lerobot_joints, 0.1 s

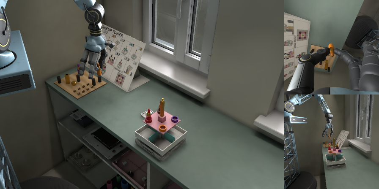R joints -63 51 -39 124 66 33 117, 502 254 226, -3 -2 -100, -82 -57 4, 9, tips 0 -16 175, 30 102 173, 0 16 177, -30 97 175. Torso joints 710. Base. Camera 165 -1034 1009, 33 73 -59, 91 -41 0
{"j1.pos": -63.0, "j2.pos": 51.2, "j3.pos": -39.1, "j4.pos": 123.8, "j5.pos": 66.2, "j6.pos": 32.8, "j7.pos": 117.5, "grip.pos": 6, "thumb_x.pos": 0.0, "thumb_y.pos": -16.5, "thumb_z.pos": 175.0, "index_x.pos": 30.3, "index_y.pos": 102.5, "index_z.pos": 173.3, "middle_x.pos": 0.0, "middle_y.pos": 16.2, "middle_z.pos": 177.1, "ring_x.pos": -30.3, "ring_y.pos": 97.2, "ring_z.pos": 175.0, "t1.pos": 710.3, "forward.pos": 0.0, "left.pos": 0.0, "turn_left.pos": 0.0}

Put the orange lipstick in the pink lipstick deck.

{"j1.pos": -59.1, "j2.pos": 48.8, "j3.pos": -41.8, "j4.pos": 127.3, "j5.pos": 65.4, "j6.pos": 33.0, "j7.pos": 112.4, "grip.pos": 0, "thumb_x.pos": 0.0, "thumb_y.pos": -6.3, "thumb_z.pos": 170.9, "index_x.pos": 30.3, "index_y.pos": 100.8, "index_z.pos": 173.9, "middle_x.pos": 0.0, "middle_y.pos": 1.1, "middle_z.pos": 171.1, "ring_x.pos": -30.3, "ring_y.pos": 95.1, "ring_z.pos": 175.8, "t1.pos": 710.3, "forward.pos": 0.0, "left.pos": 0.0, "turn_left.pos": 0.0}
